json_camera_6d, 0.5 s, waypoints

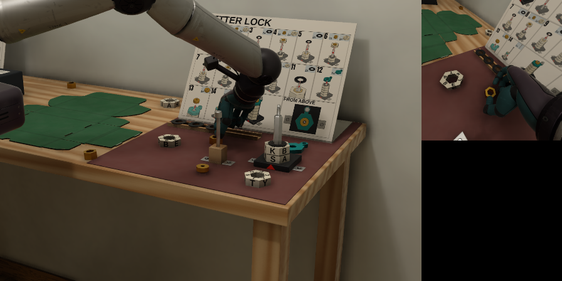R 12 -14 1419, -38 88 28, -4 -32 95, 19, tips 17 23 106, 17 71 108, 6 44 74, -10 40 67, -21 39 60. Base. Camera 465, 1 -95 -32
{"arm": {"position": [0.012, -0.014, 1.419], "rotation": [-0.922, -0.354, -0.155, -0.037, -0.318, 0.947], "gripper": 0.019, "thumb": [0.017, 0.023, 0.106], "index": [0.017, 0.071, 0.108], "middle": [0.006, 0.044, 0.074], "ring": [-0.010, 0.040, 0.067], "little": [-0.021, 0.039, 0.060]}, "base": [0.000, 0.000, 0.000]}

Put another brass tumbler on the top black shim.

{"arm": {"position": [0.011, -0.002, 1.425], "rotation": [-0.923, -0.353, -0.155, -0.037, -0.318, 0.947], "gripper": 0.019, "thumb": [0.017, 0.023, 0.106], "index": [0.016, 0.071, 0.108], "middle": [0.006, 0.044, 0.074], "ring": [-0.010, 0.040, 0.066], "little": [-0.021, 0.039, 0.060]}, "base": [0.001, 0.001, 0.000]}
